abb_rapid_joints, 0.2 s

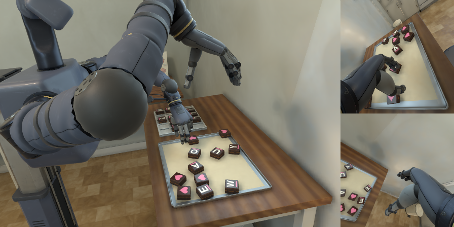R joints 115 42 -76 111 -96 99 -113, 489 -141 408, 0 0 -100, 100 0 0, 96, tips 15 -12 123, 21 106 124, 4 106 125, -13 107 122, -28 104 102. L joints 92 68 -113 122 92 -36 -21, 414 190 69, 0 0 -100, -36 93 0, 52, tips 15 -13 124, 23 -81 126, 7 -81 125, -10 -41 66, -21 -39 59. Torso joints 719. Camera 374 -742 601, 1 91 -41, 99 -5 -10
T_ROB_R: MoveAbsJ [115.5,42.0,-76.2,110.6,-96.0,98.6,-112.8], vmax, fine, tool0;
T_ROB_R: g_MoveTo 96.0;
T_ROB_R: Set_thumb [14.9,-12.0,123.1];
T_ROB_R: Set_index [21.1,105.6,124.2];
T_ROB_R: Set_middle [3.9,106.3,125.3];
T_ROB_R: Set_ring [-12.6,106.7,121.6];
T_ROB_R: Set_little [-28.2,104.4,102.2];
T_ROB_L: MoveAbsJ [92.0,68.0,-113.3,122.3,91.9,-36.2,-20.8], vmax, fine, tool0;
T_ROB_L: g_MoveTo 52.4;
T_ROB_L: Set_thumb [14.7,-13.3,124.4];
T_ROB_L: Set_index [23.4,-80.7,125.6];
T_ROB_L: Set_middle [6.5,-80.9,125.5];
T_ROB_L: Set_ring [-9.6,-40.6,66.0];
T_ROB_L: Set_little [-21.2,-39.1,59.4];
Set_torso [718.9];

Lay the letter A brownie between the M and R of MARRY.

T_ROB_R: MoveAbsJ [115.5,42.0,-76.2,110.6,-95.9,98.6,-112.9], vmax, fine, tool0;
T_ROB_L: MoveAbsJ [91.3,57.0,-112.7,121.9,77.6,-34.6,2.2], vmax, fine, tool0;
T_ROB_L: g_MoveTo 52.5;
T_ROB_L: Set_thumb [14.7,-13.1,124.4];
T_ROB_L: Set_index [23.3,-80.9,125.6];
T_ROB_L: Set_middle [6.5,-80.5,125.5];
T_ROB_L: Set_ring [-9.7,-40.7,65.3];
T_ROB_L: Set_little [-20.9,-39.0,59.3];
